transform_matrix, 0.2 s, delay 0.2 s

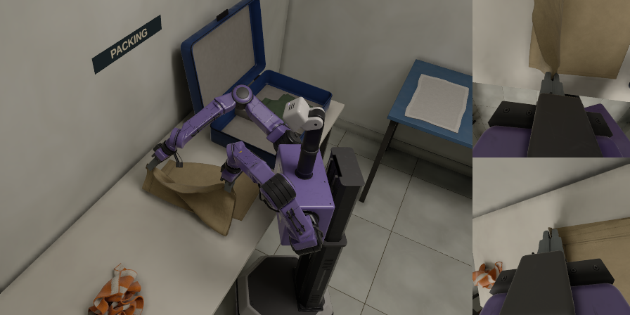R 667 -244 130, 62 5 -78, -42 -82 -38, 5. L 330 -54 203, 11 -3 -99, -57 -82 -4, 4. Base. Camera 425 1109 1535, -7 -71 -70, -100 5 5
right matrix: 0.664 -0.420 0.618 0.667 -0.565 -0.824 0.047 -0.244 0.489 -0.381 -0.785 0.130; gripper: 0.005
left matrix: 0.814 -0.570 0.110 0.330 -0.570 -0.821 -0.034 -0.054 0.109 -0.035 -0.993 0.203; gripper: 0.004
base: 0.000 0.000 0.000

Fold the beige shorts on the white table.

right matrix: 0.651 -0.421 0.632 0.652 -0.591 -0.804 0.073 -0.270 0.477 -0.421 -0.772 0.126; gripper: 0.004
left matrix: 0.812 -0.567 0.139 0.301 -0.572 -0.820 -0.005 -0.100 0.116 -0.075 -0.990 0.197; gripper: 0.000
